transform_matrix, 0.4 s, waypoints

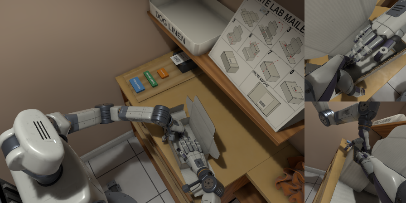R 512 -109 807, 4 48 -88, 37 81 46, 29, tips 55 104 74, 27 143 97, 4 153 102, -17 142 101, -40 123 85. L 525 10 831, -27 8 -96, -91 31 28, 80, tips 15 0 124, 21 -96 126, 4 -94 125, -12 -94 122, -27 -92 108. Base. Camera 189 -404 1894, 30 50 -81, 79 -60 -8
right matrix: -0.929 0.367 0.042 0.512 0.341 0.809 0.478 -0.109 0.142 0.459 -0.877 0.807; gripper: 0.029; thumb: 0.055 0.104 0.074; index: 0.027 0.143 0.097; middle: 0.004 0.153 0.102; ring: -0.017 0.142 0.101; little: -0.040 0.123 0.085
left matrix: -0.317 -0.909 -0.269 0.525 -0.948 0.306 0.083 0.010 0.007 0.281 -0.960 0.831; gripper: 0.080; thumb: 0.015 0.000 0.124; index: 0.021 -0.096 0.126; middle: 0.004 -0.094 0.125; ring: -0.012 -0.094 0.122; little: -0.027 -0.092 0.108
base: 0.000 0.000 0.000

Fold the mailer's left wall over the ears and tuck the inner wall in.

right matrix: -0.928 0.370 0.035 0.510 0.338 0.802 0.491 -0.108 0.153 0.468 -0.870 0.791; gripper: 0.030; thumb: 0.056 0.104 0.075; index: 0.027 0.143 0.098; middle: 0.004 0.153 0.103; ring: -0.017 0.145 0.097; little: -0.040 0.122 0.086
left matrix: -0.488 -0.868 -0.090 0.525 -0.871 0.479 0.108 0.024 -0.050 0.131 -0.990 0.896; gripper: 0.084; thumb: 0.015 0.003 0.124; index: 0.020 -0.097 0.126; middle: 0.004 -0.096 0.125; ring: -0.012 -0.097 0.122; little: -0.028 -0.098 0.106
